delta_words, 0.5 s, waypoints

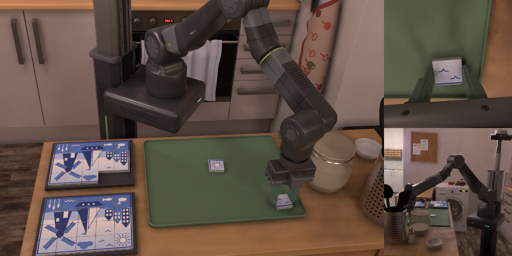R 280 802 779, 0 100 0, 98 0 22, 41. Base. Camera 825, 3 60 80, 100 -6 0

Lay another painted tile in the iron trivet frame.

R left 10 up 18 away 2 tipaway 0 close 4 B500500500
